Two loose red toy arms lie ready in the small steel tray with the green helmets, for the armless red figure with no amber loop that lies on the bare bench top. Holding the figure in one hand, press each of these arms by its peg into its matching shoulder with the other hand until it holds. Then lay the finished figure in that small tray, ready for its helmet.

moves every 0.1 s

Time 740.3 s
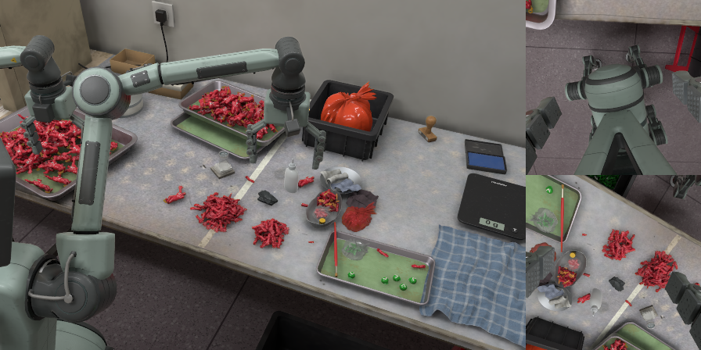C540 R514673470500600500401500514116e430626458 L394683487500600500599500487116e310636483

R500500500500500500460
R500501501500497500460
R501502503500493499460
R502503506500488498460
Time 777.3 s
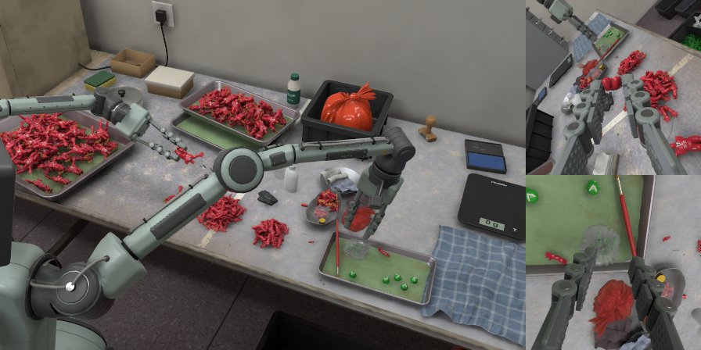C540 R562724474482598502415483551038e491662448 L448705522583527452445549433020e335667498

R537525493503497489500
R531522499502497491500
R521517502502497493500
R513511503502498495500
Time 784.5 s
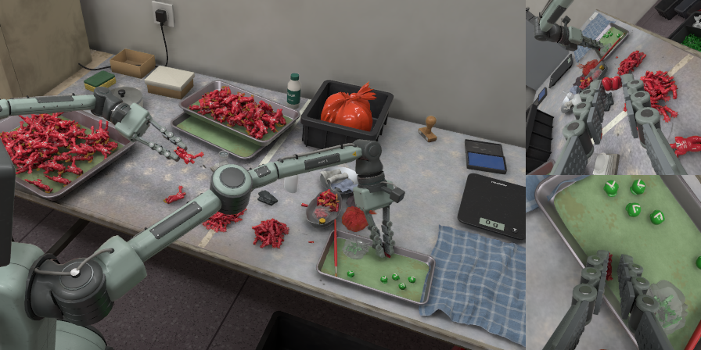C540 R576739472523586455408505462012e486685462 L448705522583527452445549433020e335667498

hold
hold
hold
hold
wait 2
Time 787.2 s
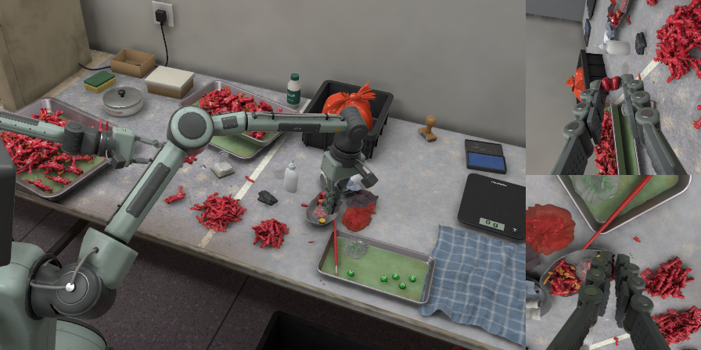C540 R541718488490599507412494453005e465649465 L449705515592535521476588460020e313657496

R452492521512498509500e474476498 L502500494514489503500
R453493522512498508500e474478497 L502501495514489504500
R453494522512498508500e474480496 L502500495514488504500
R452494521512498508500e475481495 L502500495513488505500
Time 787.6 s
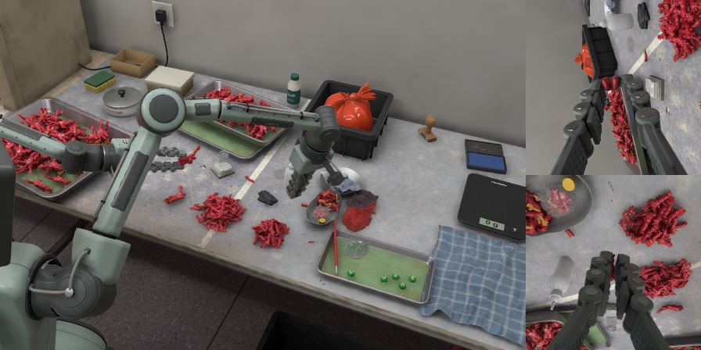C540 R520715498478594525414493450005e453638464 L450705512584532543476594476020e320654494

R452495521512498507500e476481493 L502501496513488506500e534476484
R452495521512498507500 L502502497512489506500e540467475
R452496521513498508500 L502501498510490505500e538468472
R452497521514498508500 L501500499508492504500
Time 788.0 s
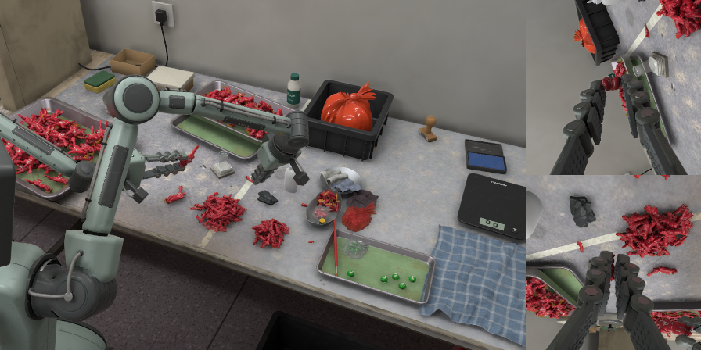C540 R498713507467585542416494446005e442630460 L451706511573529562472595489020e335642485

R452498520515498507500 L500500500504496503500
R453499520515498507500
R456500518515498508500 L500500500500500500500
R460501515515498508500e495496496
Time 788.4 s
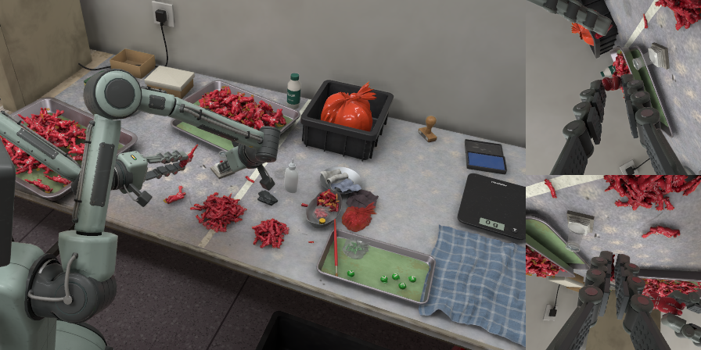C540 R477712516457569559418498443005e435625457 L451706511570528566470595491020e339640483

R465503512516498508500e494504505
R470504509516499507500e492511514
R475505504513499506500e491512515
R480504500509499504500e490510512
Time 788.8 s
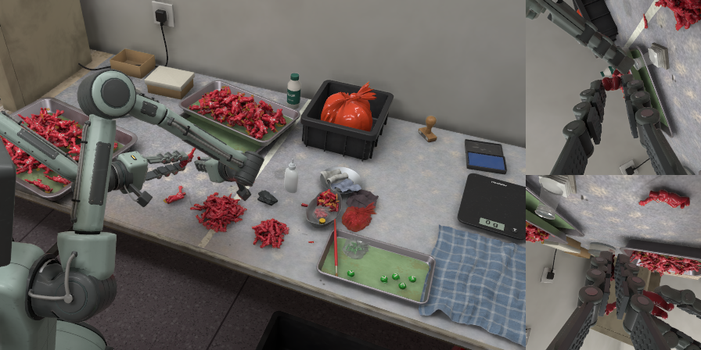C540 R464714520450549571419503441005e431628461 L451706511570528566470595491020e339640483

R487501496505499502500e493505506
R493499495
hold
R500500499
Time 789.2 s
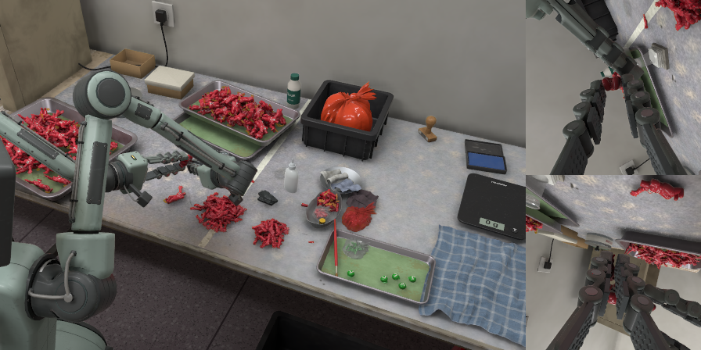C540 R460714518449545573419504441005e429629462 L451706511570528566470595491020e339640483

L500500500
hold
R500500500500500501500
R500500500501500504500
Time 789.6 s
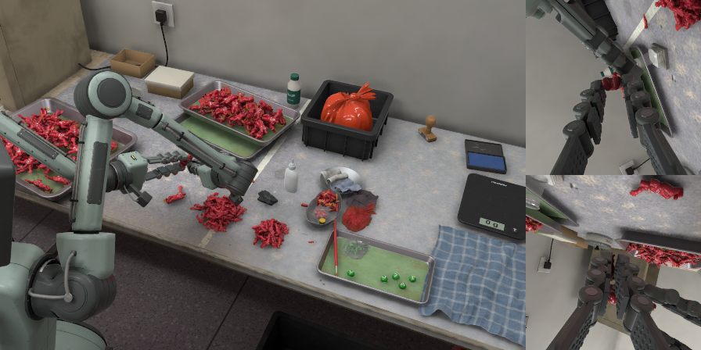C540 R460714518448544573419503441005e429629462 L451706511570528566470595491020e339640483

R499501500502500507500
R499501500503500511500
R499501500503499513500
R499501499502499510500
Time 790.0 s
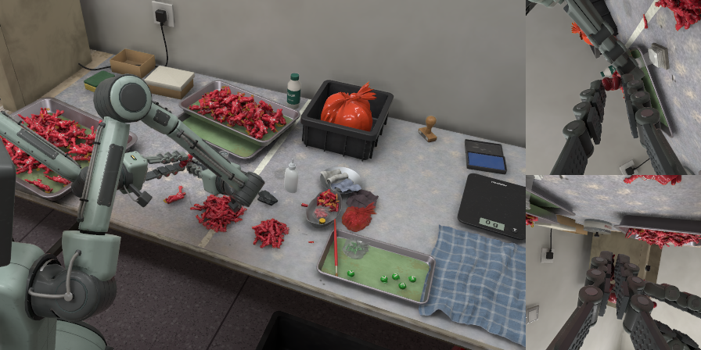C540 R459715518441532574420492440005e438631463 L451706511570529566470595491020e339640483

R499500499502500507500
R499499499501500503500
hold
hold
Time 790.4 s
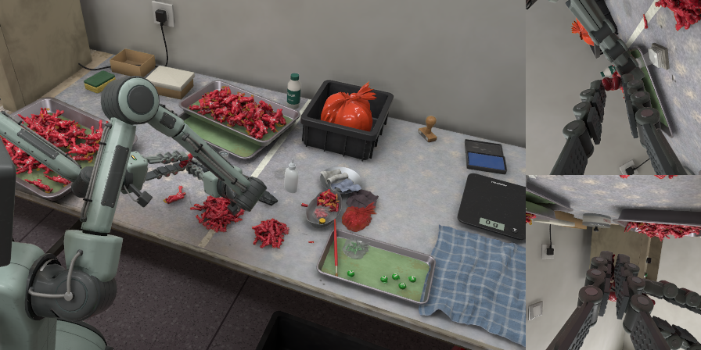C540 R459714518440529575421490440005e441632463 L451706511570528566470595491020e339640483

hold
R499500499
R499499497
R499499498
hold
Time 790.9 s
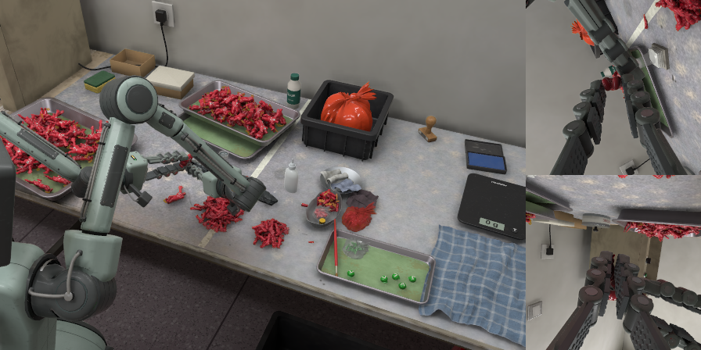C540 R459714517440529575421490440005e440632462 L451706511570528566470595491020e339640483

hold
L500500500
hold
R499500498
R498499496
R498499496
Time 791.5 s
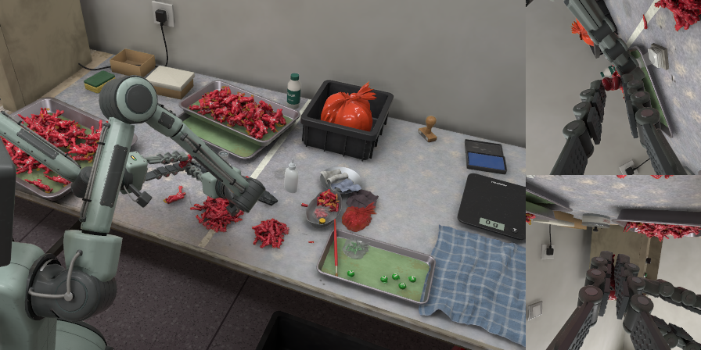C540 R459714516440529575420490441005e440632462 L451706510570529566470595491020e339640483

R498499497
hold
R498499498
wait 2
R500500500
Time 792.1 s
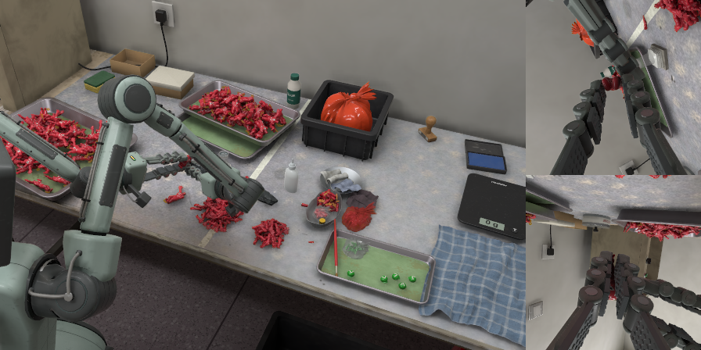C540 R458714516441529575420490441005e440631462 L450706510570529566469595491020e339640483

R500500502
R501500503
R501500502
hold
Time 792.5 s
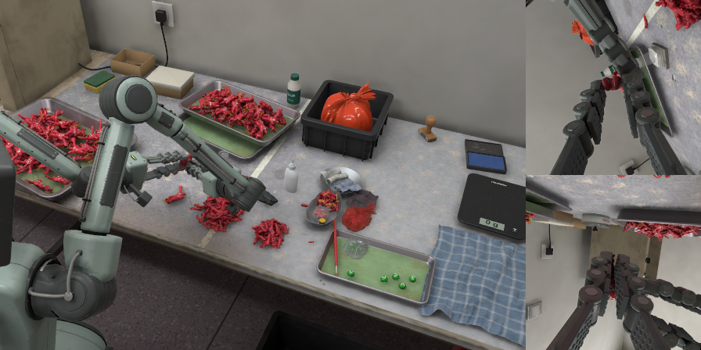C540 R459714517440529574421490440005e440632462 L451706511570528566470595491020e339640483

hold
hold
R500500499 L500500500500500500512
hold
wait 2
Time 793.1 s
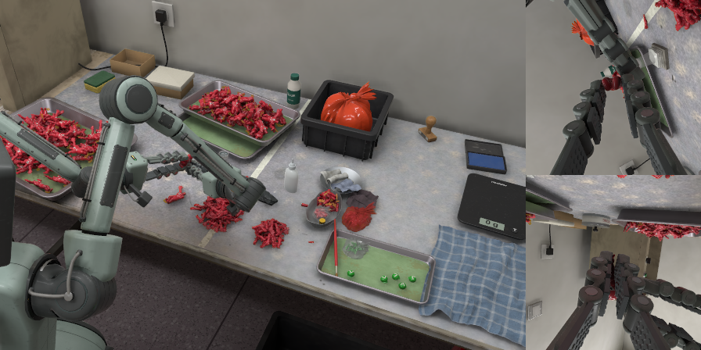C540 R459714517440529575421490440005e440632462 L451706511570528566470595491020e339640483

hold
hold
hold
hold
L499500499
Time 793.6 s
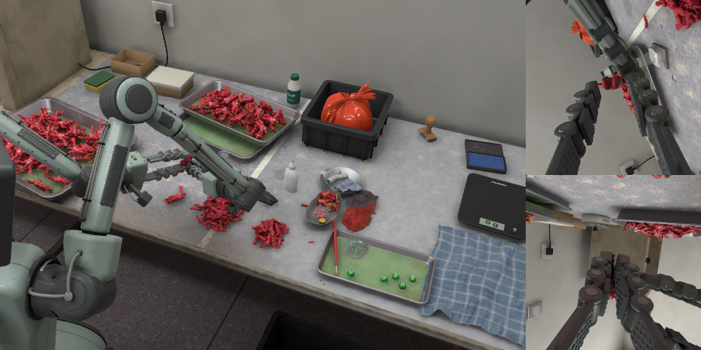C540 R459714517440529574421490440005e440632462 L451706511570528566470595491032e339640483

R503502504 L496499496
R508503507 L493496493
R514502504497502495500 L488494489
R518500498493504490500 L484491484
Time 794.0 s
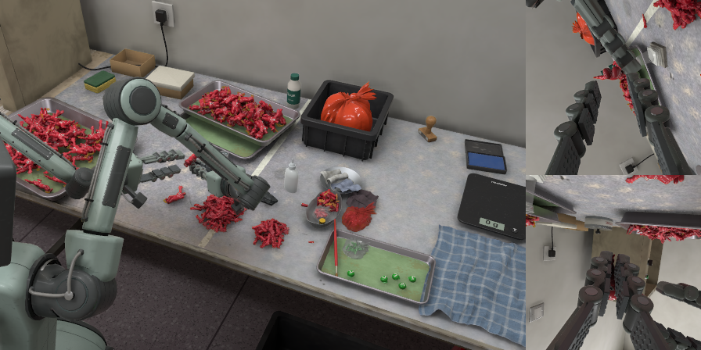C540 R462715518441532574420491441005e441633463 L448704508570528566470595491032e336638482

R520498494492505487500e481492496 L477486479
R524499491491506486500e480492496 L473482476
R528499488491506486500e482495498 L474482476
R532499485490505485500e485498501 L477484478
